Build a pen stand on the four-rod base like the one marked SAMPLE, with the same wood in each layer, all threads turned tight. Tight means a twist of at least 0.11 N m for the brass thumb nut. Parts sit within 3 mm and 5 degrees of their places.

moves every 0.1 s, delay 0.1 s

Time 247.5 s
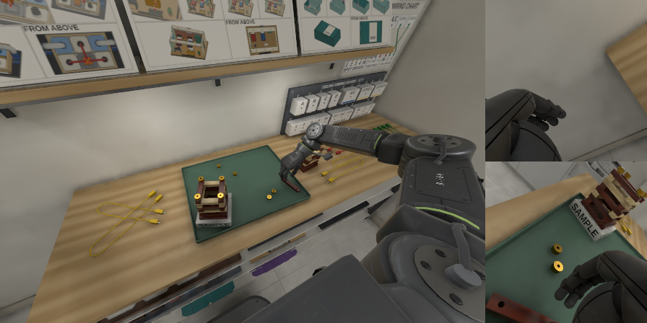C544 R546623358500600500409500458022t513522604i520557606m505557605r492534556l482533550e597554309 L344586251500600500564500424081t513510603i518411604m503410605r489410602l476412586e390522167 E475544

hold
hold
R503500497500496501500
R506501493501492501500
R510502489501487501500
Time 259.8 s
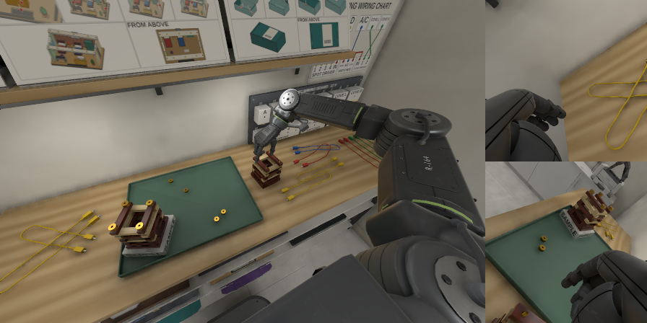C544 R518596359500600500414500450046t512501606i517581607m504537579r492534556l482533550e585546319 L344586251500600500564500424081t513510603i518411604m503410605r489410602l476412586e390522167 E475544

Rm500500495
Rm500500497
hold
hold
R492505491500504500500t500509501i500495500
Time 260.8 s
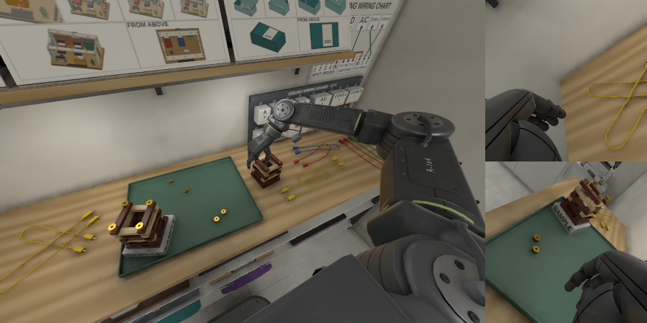C544 R510602352501600500407501462036t513506604i513574605m505536562r492534556l482533550e587547317 L344586251500600500564500424081t513510603i518411604m503410605r489410602l476412586e390522167 E475544

R455531455500522501500i500488500e489501507
R455531455500522501500t500502500i500493500e483498511
R455531454501522502500t500501500i500495500e475498515
R456531454500521502500t500499500i500498500e468504518
R461525459500518503500t500507499i501492499m500500499r500500499l500500499e469509516 Le499498502
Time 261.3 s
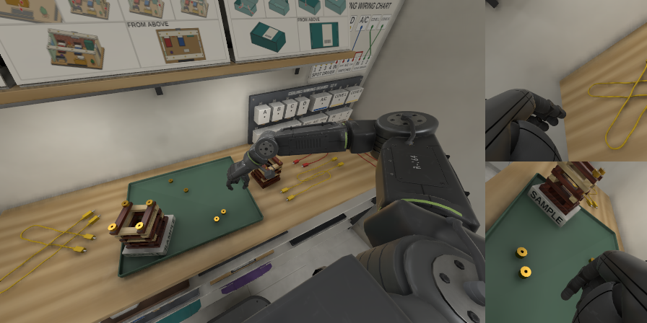C544 R492615334503600500400503493019t513518604i513562605m505536562r492534556l482533550e582547321 L344585251500600500564500424081t513510603i518411604m503410605r489410602l476412586e390522167 E475544

R469520467500514503500t500501500i500499500m500501500r500501500l501500500
R480512479500509502500t500508499i500492499m500500499r500500499l500500499
R490506489500505502500t499498500i499502500m500500501r500500501l500500501
R497502495
hold
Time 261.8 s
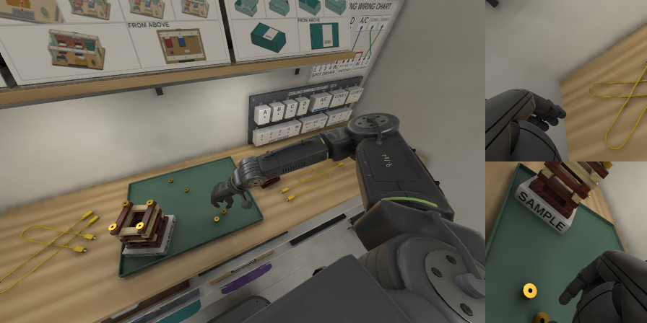C544 R480623322501600500401501511010t513523604i513555605m505536562r492534555l482533550e573552325 L344586251500600500564500424081t513510603i518411604m503410605r489410602l476412586e390522168 E475544

hold
hold
R503510501l500500499
R504519502
R504524502
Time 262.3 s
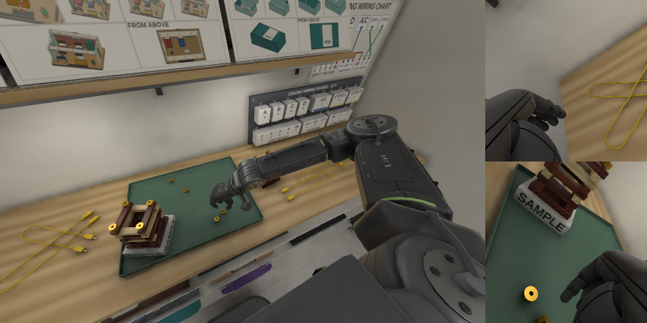C544 R480624322500600500401500512016t512519604i513559605m505536563r492534556l482533551e573553325 L344586251500600500564500424081t513510603i518411604m503410605r489410602l476412586e390522168 E475544

R503522501
R502515500
hold
hold
hold
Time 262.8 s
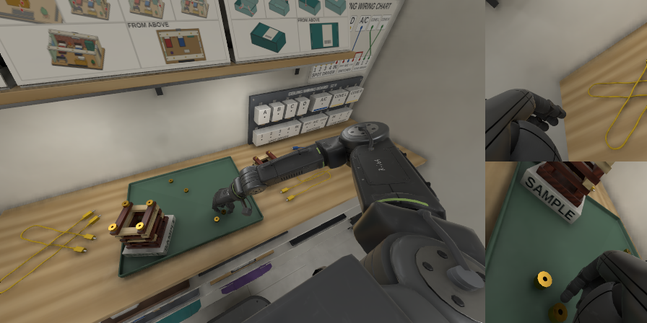C544 R481632323500600500401500512016t512519604i513559605m505536563r492534556l482533550e572557325 L344586251500600500564500424081t513510603i518411604m503410605r489410602l476412586e390522168 E475544

R501500500
hold
Rt500504500i500496500
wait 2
Rt500503500i500496500
Rt500503500
Ri500497500
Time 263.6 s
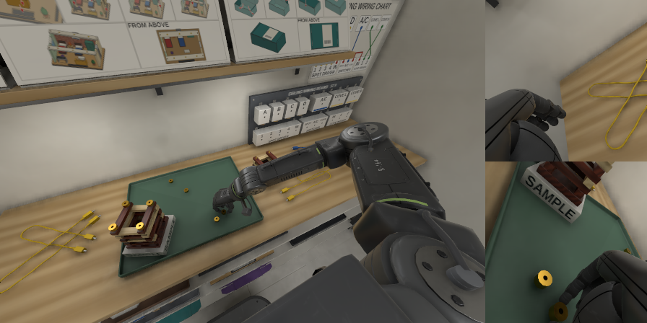C544 R481632323500600500401500512010t512523604i513555605m505536563r492534556l482533550e572557325 L344586251500600500564500424081t513510603i518411604m503410605r489410602l476412586e390522168 E475544

Rt500503500i500498500
Ri501496499m500500499r500500499
Rt501508498i502491497m500500498r500500497l501501498
Rt501512496i502487495m500500497
Rm500500497
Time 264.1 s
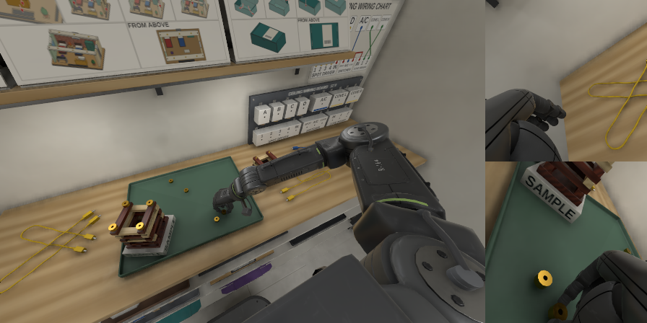C544 R481632323500600500401500512006t512525604i513552605m505536562r492534555l482533549e572557325 L344586251500600500564500424081t513510603i518411604m503410605r489410602l476412586e390522168 E475544

Rt501513496m500500497r500500498l500500498
Rt502513496i502489497m500500497r500500498
Rr500500498l500500498
Rm500500497r500500498l500500498
hold
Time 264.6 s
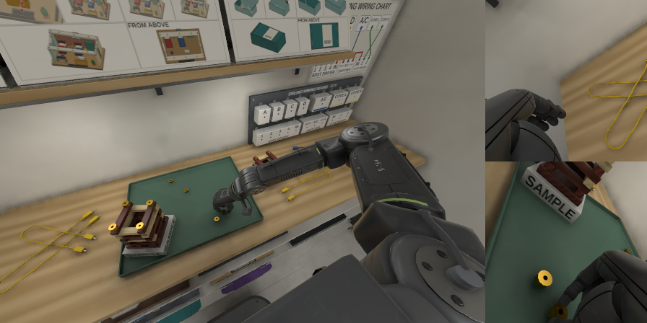C544 R481632323500600500401500512005t512527604i513551605m505537557r492534552l482533546e572557325 L344586251500600500564500424081t513510603i518411604m503410605r489410602l476412586e390522168 E475544

Rt502512496i501488495m500500497r500500498l500501498
hold
Ri502488496m500501498r500501498l500501498
hold
hold
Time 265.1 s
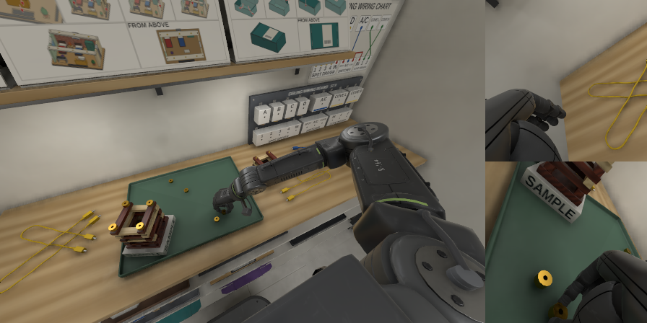C544 R481632323500600500401500512005t512527604i513551605m506537554r492534549l482535544e572557325 L344586251500600500564500424081t513510603i518411604m503410605r489410602l476412586e390522168 E475544

R503488501
R506477503500498499500r499501499
R518469512500492499500
R529467522500486499500
R538467530500482500500
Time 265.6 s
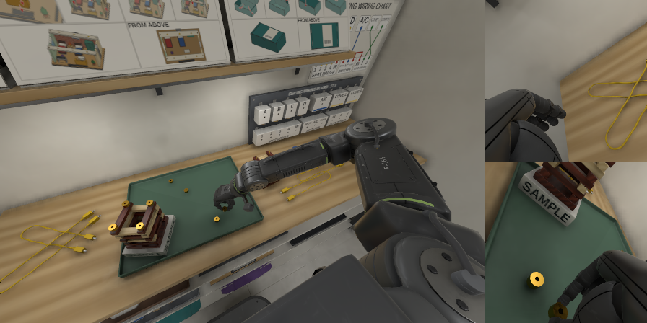C544 R483627324501600500400501509005t513527604i514551605m505538553r491535548l482535543e574553324 L344586251500600500564500424081t513510603i518411604m503410605r489410602l476412586e390522168 E475544

R542467534500480501500
R544467535500479501500
R545467535499478501500
R545467535499478501500
R545468535499478501500e512496491
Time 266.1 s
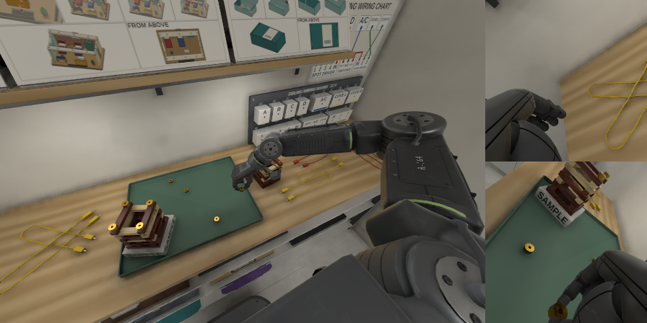C544 R499614338501600501401501483005t513527604i514551605m505538553r491535547l482535543e587547318 L344586251500600500564500423081t513510603i518411604m503410605r489410602l476412586e390522168 E475544

R545469535500478500500
R544472534500478500500
R538479529500481500500t503511497r500501499
R531487523500485500500
R520494515
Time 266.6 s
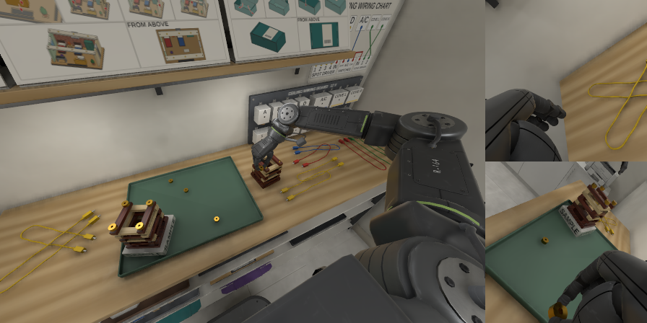C544 R516602352500600501411500454005t513527604i514551605m505538553r491536547l482535543e590546316 L344585251500600500564500423081t513510603i518411604m503410605r489410602l476412586e390522168 E475544

R510497507500495499500
R504499502
hold
hold
hold
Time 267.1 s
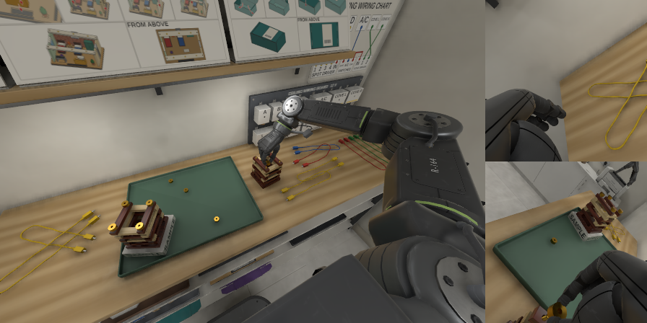C544 R521600356500600500415500447005t514527604i514551605m505538553r491536547l482535543e589546316 L344585251500600500564500424081t513510603i518411604m503410605r489410602l476412586e390522168 E475544

R500504499
R499508499
R499510499
R499508499
R500507499
R500505499
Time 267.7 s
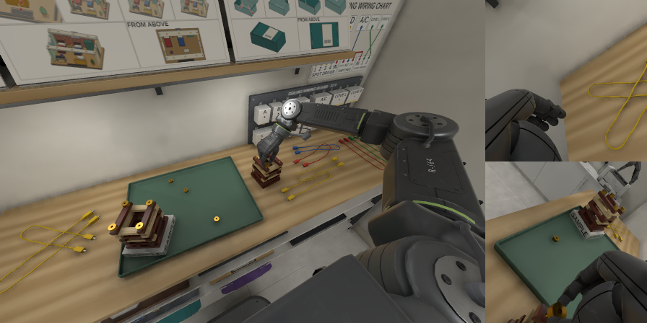C544 R521603356500600500415500447005t514527604i514551605m505538553r491536547l482535543e588547317 L344585251500600500564500424081t513510603i518411604m503410605r489410602l476412586e390522167 E475544

R501503499
R501502500
R501502500
hold
hold
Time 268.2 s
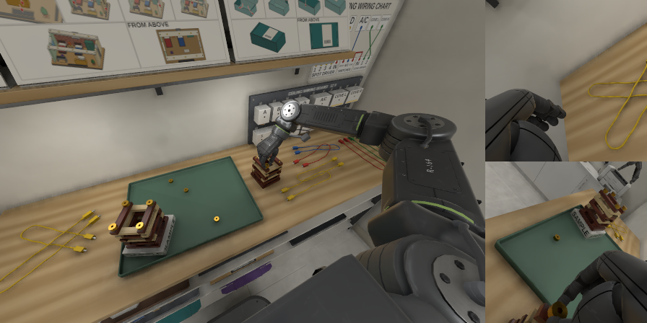C544 R521604356500600500415500447005t514527604i514551605m505538553r491536547l482535543e588547317 L344586251500600500564500424081t513510603i518411604m503410605r489410602l476412586e390522168 E475544

hold
Rt500506498i501494498
Rt499500500i500499500
Rt500499500i500501500
Rt500498500i500501500
Rt500498500i500502500
Rt500497500i500502500
Rt500496500i500505500m500499503r500499503l500500502
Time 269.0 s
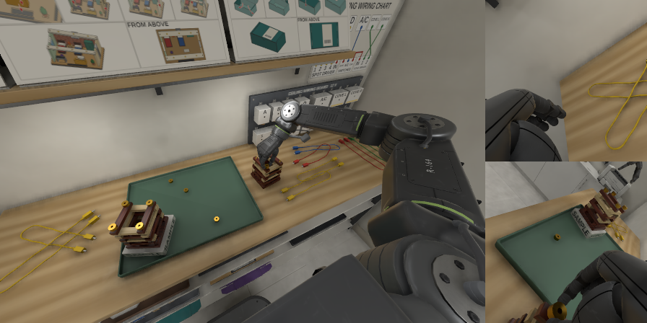C544 R521605356500600500415500447009t514525604i514554605m505538553r491536547l482535543e588547317 L344585251500600500564500424081t513510603i518411604m503410605r489410602l476412586e390522168 E475544

Rt499496500i499505500m500500505l500499502
Rm500500505r500498506l501498505
Rm500500505r500500504l500499503
Rm500500504r500500503
Rm500499503r500500502l500500501
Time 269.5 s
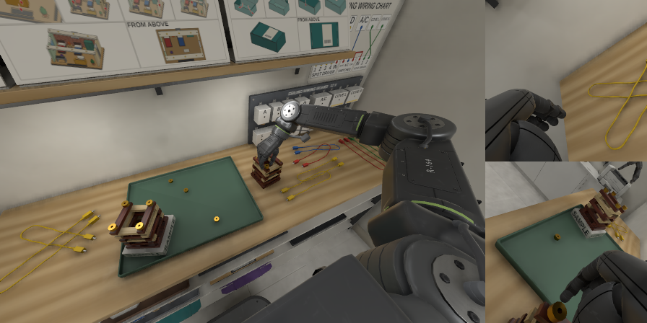C544 R521605356500600500415500447015t513520604i513559606m506537558r491534552l482533547e588547317 L344585251500600500564500424081t513510603i518411604m503410605r489410602l476412586e390522168 E475544

R500492498m500500502l501500501
R498480497500501500500e501492499
R489476489500505500500r500500501l500500501e503488497
R474485476500511500500r500500501l500500501
R461501464500517500500l500500501
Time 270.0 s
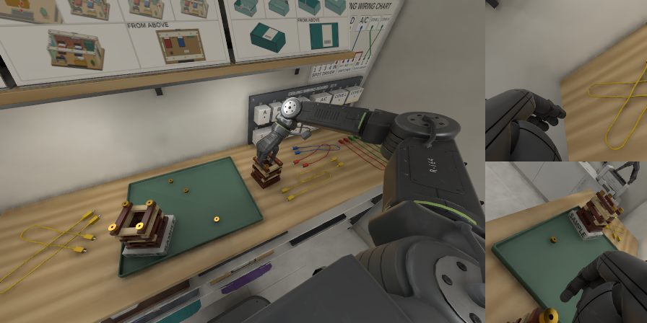C544 R519601355500600501414501449016t513520604i513559606m506537562r491534554l482533548e588546316 L344586251500600500564500424081t513510603i518411604m503410605r489410602l476412586e390522167 E475544

R454515458499520501500l500500501
R452525456499521501500r500499501
R452529455500521501500e489500508
R452531455500521501500l501500501e480497513
R451531455500521502500e472494517
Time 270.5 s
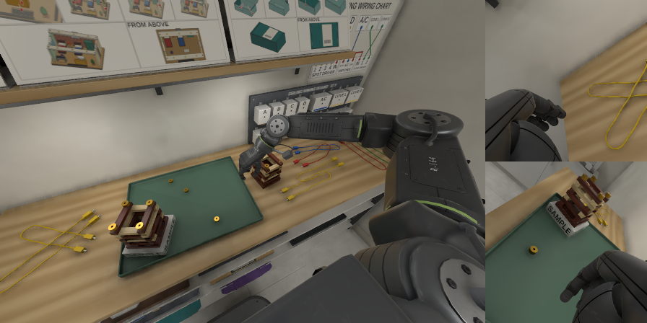C544 R502606340502600500404502473016t513520604i513559606m506537562r491534556l482533549e588545317 L344586251500600500564500424081t513510603i518411604m503410605r489410602l476412586e390522168 E475544

R452532455500521502500e464496520
R452532454500520502500e458505522
R455528457500518503500e459517520
R461523462500516503500e462524517
R472516473500512503500e473524510
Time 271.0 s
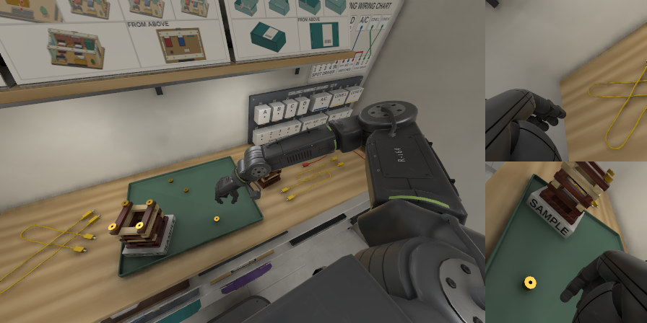C544 R483619322502600500400502502016t513520604i513559606m506537562r491533556l482533550e574545325 L344585251500600500564500424081t513510603i518411604m503410605r489410602l476412586e390522168 E475544

R484509484
hold
hold
hold
hold
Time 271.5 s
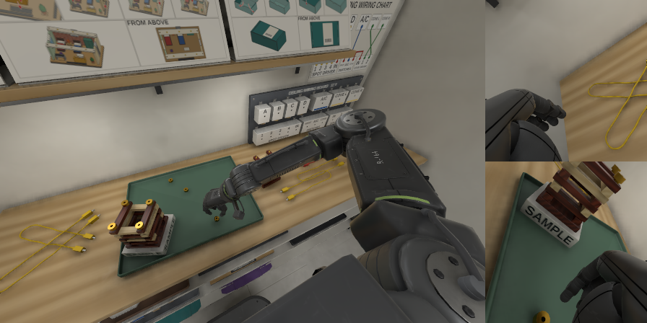C544 R475622315500600500401500512016t513520604i513559606m506537562r491533556l482533550e567550327 L344585251500600500564500424081t513510603i518411604m503410605r489410602l476412586e391522168 E475544

R501510500
R501519501
R501524501
R501522500
R501515499
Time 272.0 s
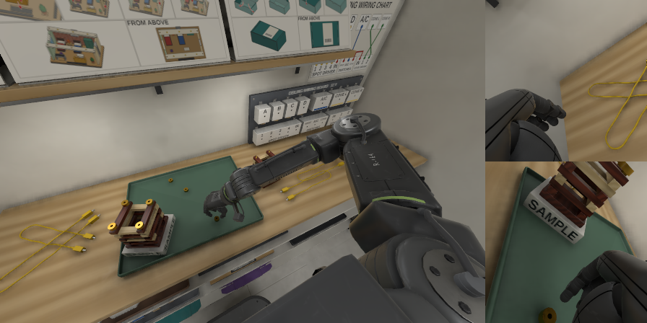C544 R475627316500600500401500512016t513520604i513559606m506537562r491533556l482533550e566554327 L344585251500600500564500424081t513510603i518411604m503410605r489410602l476412586e391522168 E475544

hold
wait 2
R501500500
hold
Rt500504501i500494500
hold
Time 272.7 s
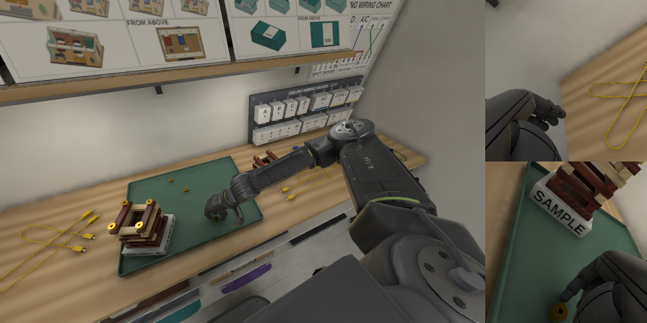C544 R475631316500600500401500512016t513520604i513559606m506537562r491533556l482533550e566557327 L344585251500600500564500424081t513510603i518411604m503410605r489410602l476412586e391522168 E475544

Rt500504500i500494500
Rt500503500
Rt500506498i501494498r500500499l500500499
Rt501511497i502489497m500500498r500500498l500500498
Rt501515495i502485495m500500497r500500497
